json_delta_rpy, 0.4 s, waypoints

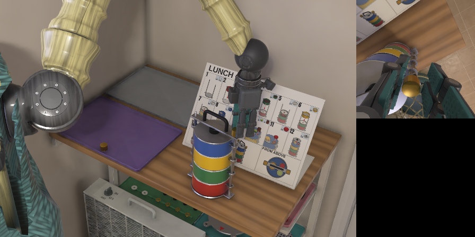R 189 -725 1131, 1 0 -100, -100 7 -1, 30. Base. Camera -882 -269 1985, 79 -20 -59, -23 -97 2

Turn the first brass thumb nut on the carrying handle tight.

{"arm": {"position": {"x": 1.9, "y": -0.5, "z": 0.0}, "rotation": {"roll": -0.2, "pitch": 0.0, "yaw": 8.0}, "grip": 0.19}, "base": {"forward": 0.1, "left": 0.0, "turn_left": 0.0}}
